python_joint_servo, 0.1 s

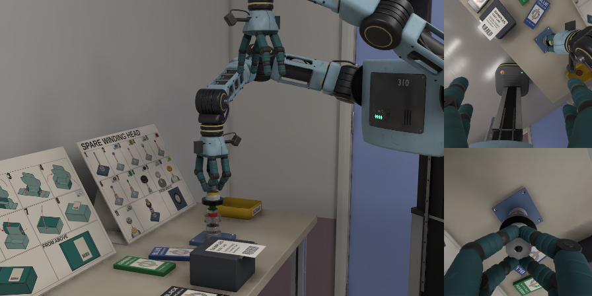R joints 110 39 -124 88 -73 70 120, 530 -219 153, 0 0 -100, -20 98 0, 0, tips 19 -5 130, 19 8 130, -19 6 129, -19 -4 129. L joints 129 -17 -103 31 -49 110 -40, 471 -72 458, 0 0 -100, 0 -100 0, 112, tips 19 66 131, 19 -66 131, -19 -66 131, -19 66 131. Torso joints 775. Base. Camera 1129 1090 498, -43 -89 -17, -90 43 -1
right.servo_j([1.927, 0.677, -2.162, 1.535, -1.269, 1.227, 2.099])
right.gripper.move(0.000)
right.move_thumb(0.019, -0.005, 0.130)
right.move_index(0.019, 0.008, 0.130)
right.move_middle(-0.019, 0.006, 0.129)
right.move_ring(-0.019, -0.004, 0.129)
left.servo_j([2.259, -0.290, -1.802, 0.543, -0.858, 1.915, -0.690])
left.gripper.move(0.112)
left.move_thumb(0.019, 0.066, 0.131)
left.move_index(0.019, -0.066, 0.131)
left.move_middle(-0.019, -0.066, 0.131)
left.move_ring(-0.019, 0.066, 0.131)
torso.move(0.775)
base.move(0.000, 0.000, 0.000)

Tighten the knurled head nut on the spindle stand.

right.servo_j([1.972, 0.653, -2.227, 1.537, -1.222, 1.195, 2.733])
right.move_thumb(0.019, 0.003, 0.126)
right.move_index(0.019, -0.005, 0.124)
right.move_middle(-0.019, -0.006, 0.124)
right.move_ring(-0.019, 0.007, 0.123)
left.servo_j([2.260, -0.287, -1.802, 0.550, -0.858, 1.913, -0.687])
